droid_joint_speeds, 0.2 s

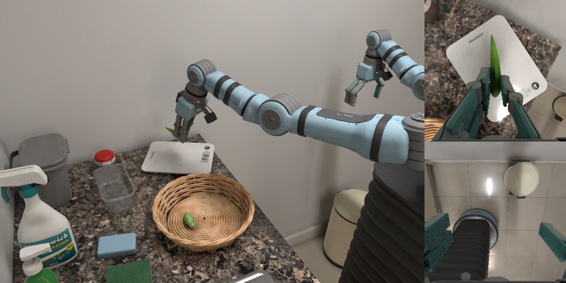R joints 69 0 45 0 -114 0, 553 -212 93, 0 0 -100, 0 -100 0, 120. L joints 76 29 29 7 -85 2, 582 496 119, 32 16 -93, 46 -89 0, 15. Torso joints 372. Camera -286 791 686, 76 -35 -55, -42 -91 0

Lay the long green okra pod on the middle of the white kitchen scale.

[-0.01, 0.00, -0.01, 0.00, 0.01, 0.00, 0.00, -0.01, 0.00, 0.01, 0.00, 0.00, 0.00, 0.95, -0.094]
